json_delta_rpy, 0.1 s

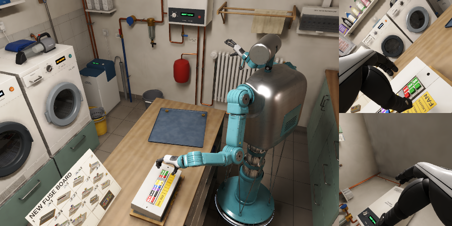R 528 -257 1294, 97 -11 -22, 25 32 91, 96, tips 15 -12 123, 21 106 124, 4 106 125. L 125 683 988, 28 16 -95, -85 -41 -32, 68, tips 15 -5 124, 21 -88 125, 4 -88 125. Base. Camera -614 1225 2014, 64 -50 -58, -63 -78 -3

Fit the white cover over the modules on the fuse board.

{"left": {"position": {"x": -3.3, "y": -17.1, "z": -2.9}, "rotation": {"roll": 1.0, "pitch": -1.0, "yaw": 0.1}}}
